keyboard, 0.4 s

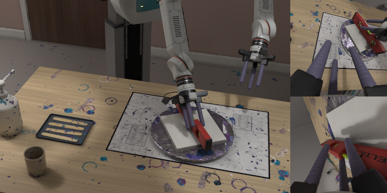R 203 985 1213, 21 65 -73, -64 65 40, 49. L 434 904 1379, -28 64 -71, -92 -38 2, 58. Camera 1063, 1 58 82, 100 -2 0

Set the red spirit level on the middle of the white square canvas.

R> r3 w2
